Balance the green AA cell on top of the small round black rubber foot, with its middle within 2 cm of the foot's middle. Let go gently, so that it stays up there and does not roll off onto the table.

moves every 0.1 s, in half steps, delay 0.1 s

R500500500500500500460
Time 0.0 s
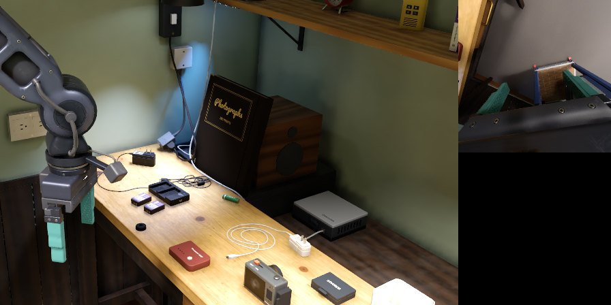C523 R440633464500600500483500401110e355488432

R503500507500500500460
R508502520500500500460
R520506544500498500463
R531510572501496497500
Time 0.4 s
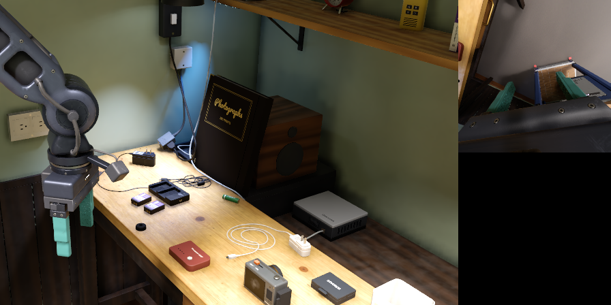C523 R440634466500600500483500401074e356488432

R543516597502492495500
R551518615503486492500
R556522624506480489500
R558522628507474486500
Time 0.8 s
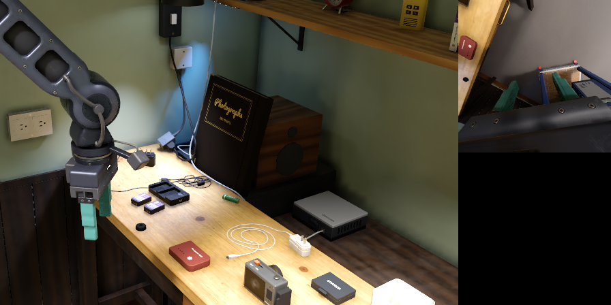C523 R448636483503600501489501401069e363491438

R558524630509470484500
R558524630510466481500
R559524631509464479500
R560524629511464478500
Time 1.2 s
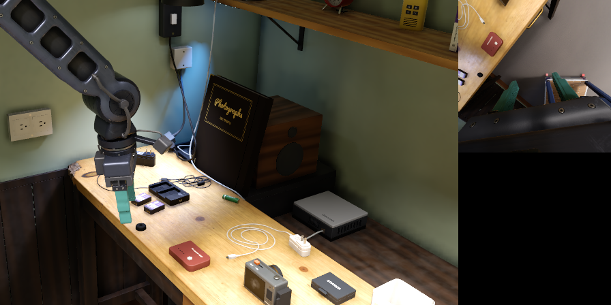C523 R457640505511599507507506400069e373497447

R559526631509464479500
R558528630512466480500
R558530630510466481500
R558530628512466480500
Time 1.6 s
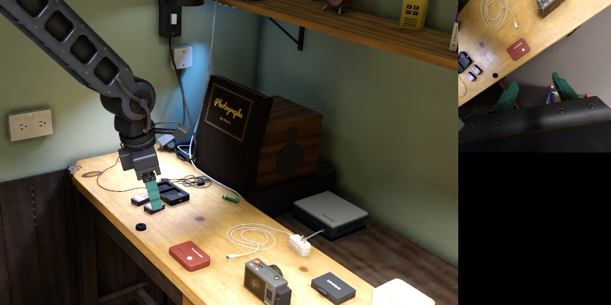C523 R467645528520597516529510405069e382505456

R557532630509464479500
R558532628511464478500
R557534630511464478500
R557534626511464478500
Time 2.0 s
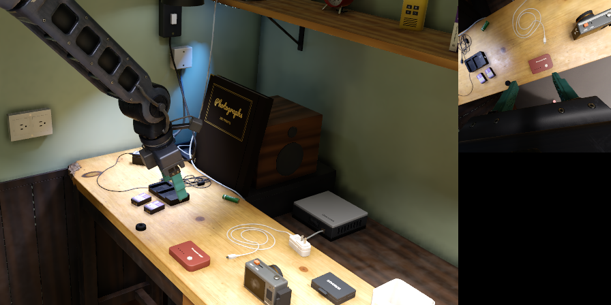C523 R477651550526593526549510413069e392515465

R556536628509464479500
R555536627510464481500
R555540627510464481500
R557542626512466480500
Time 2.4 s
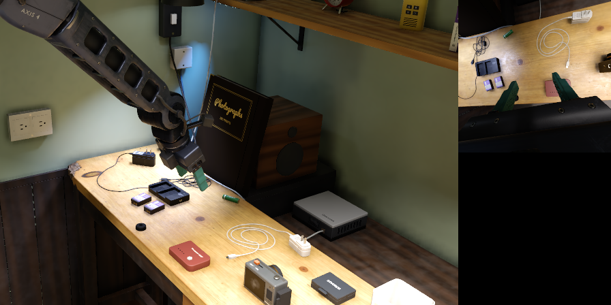C523 R486657572530588537567508426069e402528473

R555544627512466480500
R554546625510468481500
R553550621509472484500
R552554619507476486500
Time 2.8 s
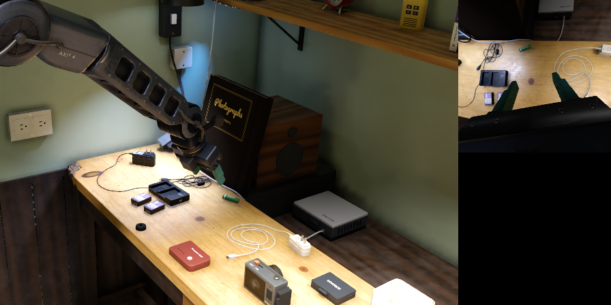C523 R495665594530583547581504441069e413546480

R551558617506482489500
R550562614505488491500
R547568606
R543570592
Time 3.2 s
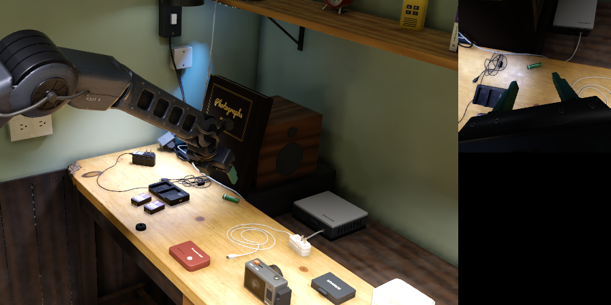C523 R504675614530579553587501450069e421570489

R534568575
R527558556
R517546538
R512532523
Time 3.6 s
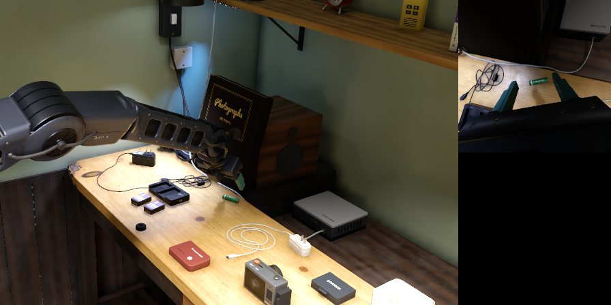C523 R509686627530579553587501451069e420595501

R507520512
R504510505
R501506502
hold
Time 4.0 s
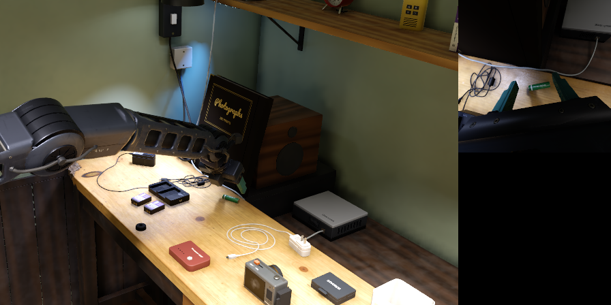C523 R510690629530579554587500451069e419604504

hold
R503508497
R504518494
R506530493
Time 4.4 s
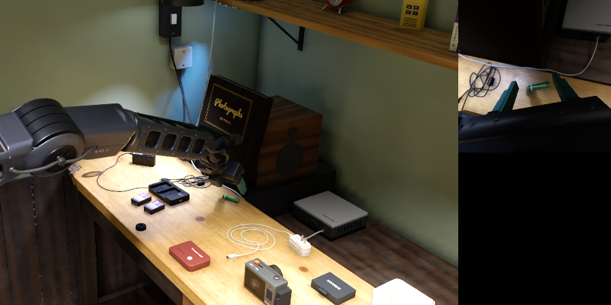C523 R510691629530579554587500450069e419604504

R504536494
R503532497
R499524498
R500514500
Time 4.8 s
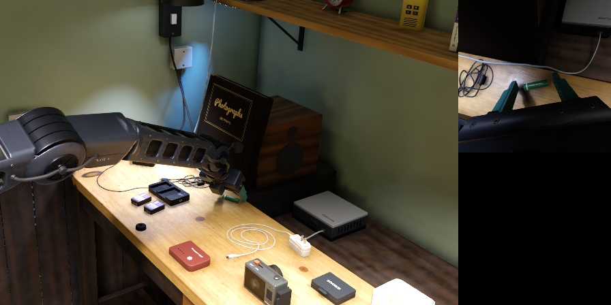C523 R511696628530579554587500450069e419608504

hold
R500504500
hold
hold
R500500500500500500460
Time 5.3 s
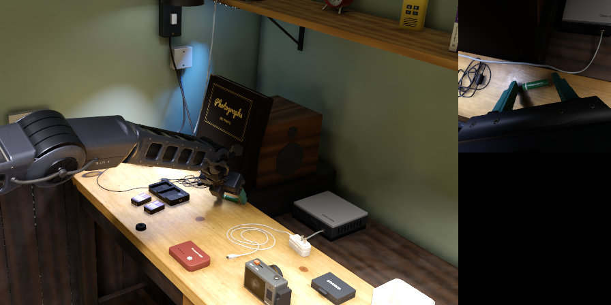C523 R511698628530579554587500450069e419610504

R500500500500500500460
R500500500500500500460
hold
R500500500500500500460
R498500501500500500460
R500500500500500500490
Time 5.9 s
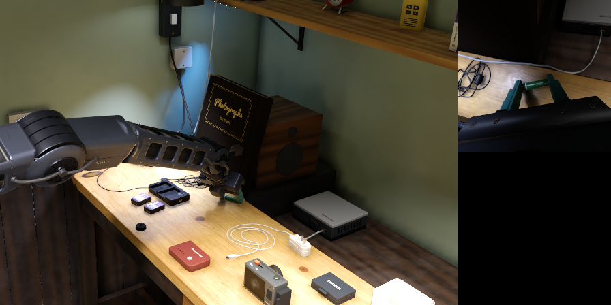C523 R511698628531579554587500450049e419610504

R500500500500500500490
R500494500500500500490
R499482498
R491462495
R479440485
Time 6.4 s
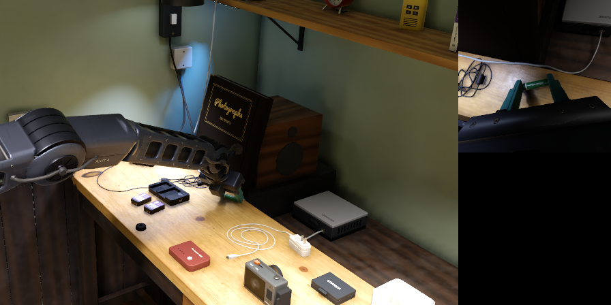C523 R511696628531579554587500450049e419609504

R458430470
R433434451
R412448436
R400466428
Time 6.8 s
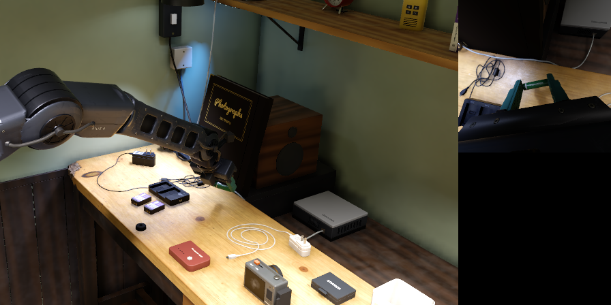C523 R503685622531578554587500450049e420589499

R398478422
R396490423
R394496424
R394502424
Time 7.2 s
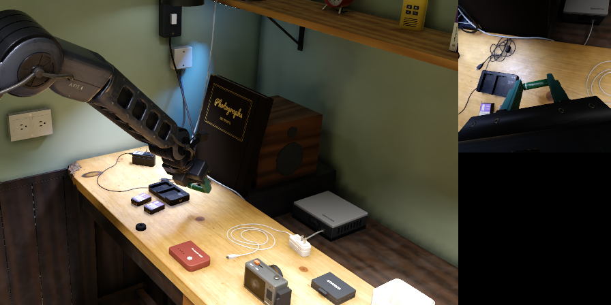C523 R486681609531578554587500450049e414563493

R394506424
R395510426
R403516429
R412520436
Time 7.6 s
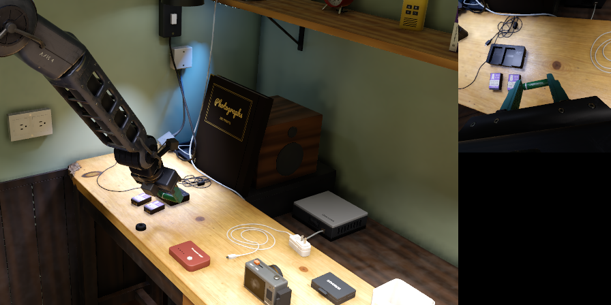C523 R468683596531578554587500450049e405547491

R427522447
R443522460
R461520473
R475516482
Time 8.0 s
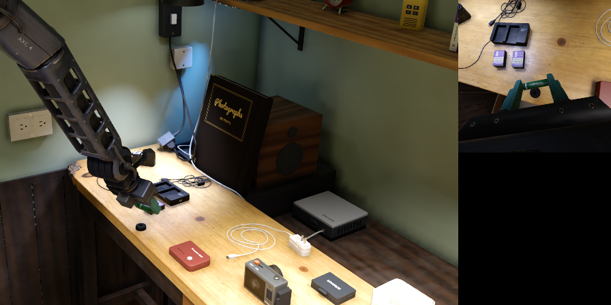C523 R455686587531579554587500450049e398539492

R486510491
R494508496
R497504499
hold
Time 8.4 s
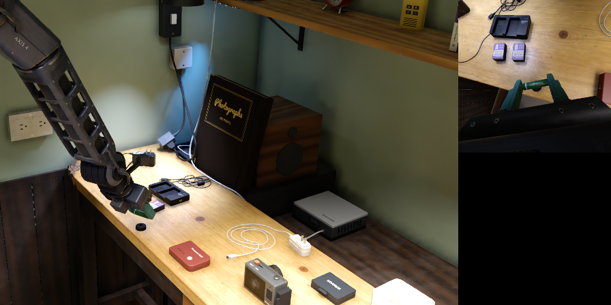C523 R453688585531579554587500450049e396539494

hold
hold
R499510503
R497520503
R497528503
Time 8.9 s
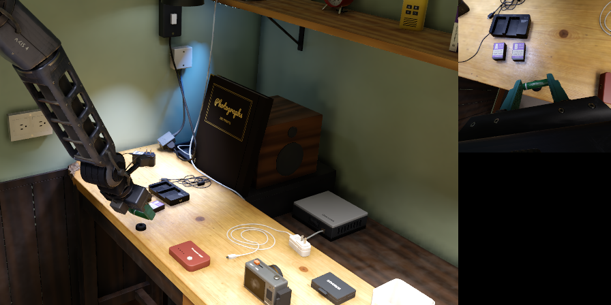C523 R453689585531579554587500450049e396539494

R499528503
R499524503
R499516503
R500510500
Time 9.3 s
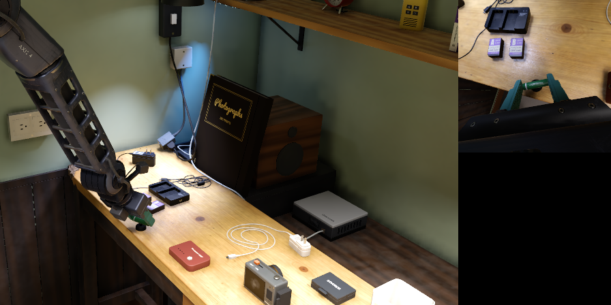C523 R453694586531579554587500450049e397543496

R500506500
hold
hold
hold
R500500500500500500520
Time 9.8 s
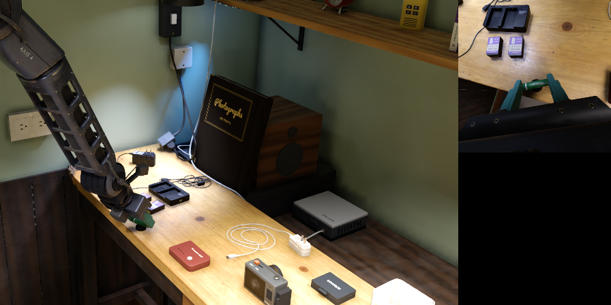C523 R453695586531579554587500450049e397544497

hold
hold
hold
hold
hold
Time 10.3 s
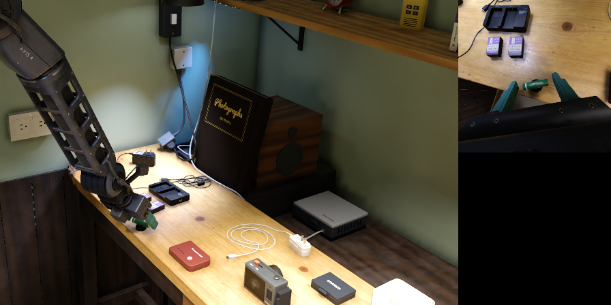C523 R453695586531579554587500450069e397544497

R500498500
R500490500
R499474498
R499448498
R497422499
R495402493
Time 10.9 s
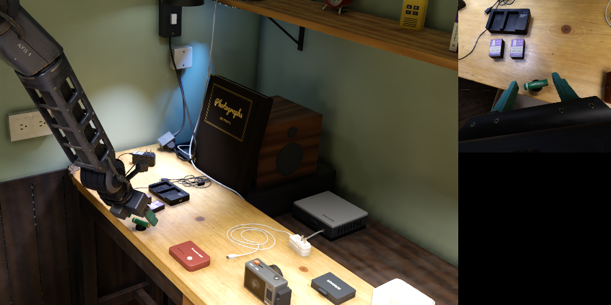C523 R452691586531579554587500450069e397541495

R491396488
R486410480
R482428481
R482452481
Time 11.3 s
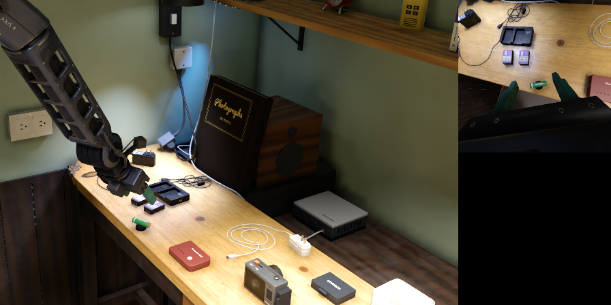C523 R451674584531579554587500450069e392529487

R488470486
R494484490
hold
R499496498
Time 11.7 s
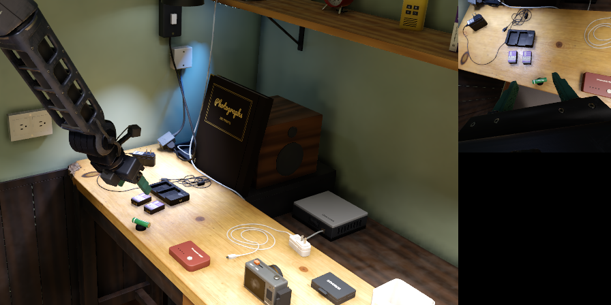C523 R449668581531579554587500450069e389524483

hold
hold
hold
hold
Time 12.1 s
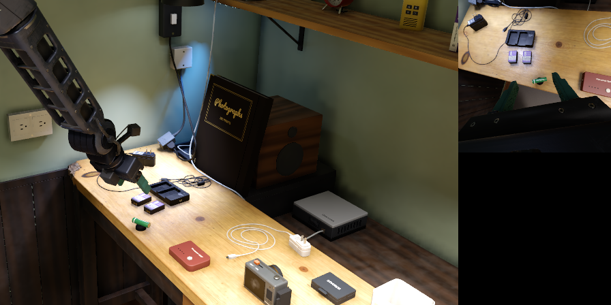C523 R449667581531579554587500450069e389523483

hold
hold
hold
hold
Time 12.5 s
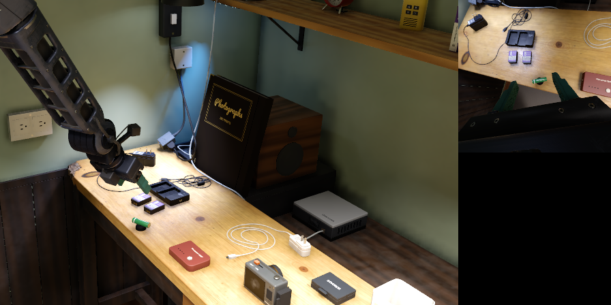C523 R449667581531579554587500450069e389523483

done
